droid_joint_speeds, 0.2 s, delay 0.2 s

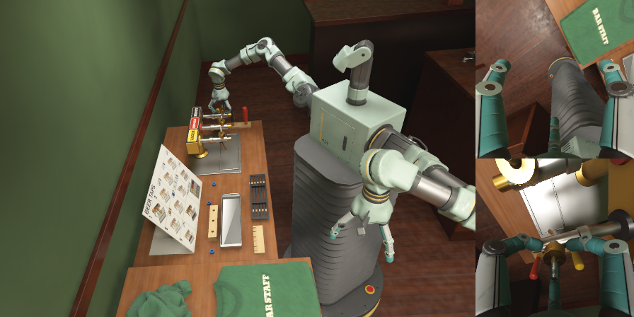R joints 38 108 -74 74 -85 73 -161, 181 -752 204, 1 0 -100, 22 -98 0, 39, tips 0 -28 133, 24 14 133, -24 14 132. L joints 128 70 -95 120 -118 143 -35, 334 357 451, 0 0 -100, 84 -54 0, 142, tips 0 82 147, 71 -41 147, -71 -41 147. Torso joints 422. Base. Camera 849 687 1204, -35 -68 -65, -86 51 -8

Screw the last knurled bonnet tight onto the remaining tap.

[0.00, 0.00, 0.00, 0.00, 0.00, 0.00, 0.00, 0.80, 0.000, 0.006, 0.000, -0.015, -0.011, 0.000, -0.011, 0.005, -0.005, 0.00, 0.00, 0.00, 0.00, 0.00, 0.00, 0.00, 0.00, 0.000, 0.000, 0.000, 0.000, 0.000, 0.000, 0.000, 0.000, 0.000, 0.000, 0.000, 0.000, 0.00]
